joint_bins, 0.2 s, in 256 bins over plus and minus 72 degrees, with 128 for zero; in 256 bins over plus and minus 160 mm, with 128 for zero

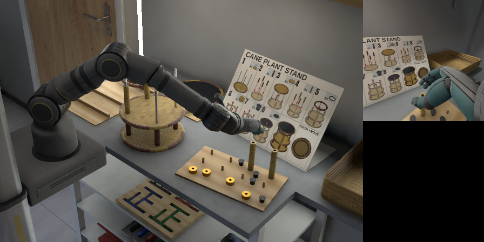R joints 58 46 0 77 73 41 -44, 498 -405 172, 54 45 -71, 64 -77 0, 32, tips 13 17 105, 18 62 106, 3 62 106. Torso joints 584. Base. Camera -574 -1120 1005, 62 58 -53, 68 -73 1

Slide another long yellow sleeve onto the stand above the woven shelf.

128 130 129 128 133 122 126 102 128 128 128 128 128 128 128 128 128 128 128 128 128
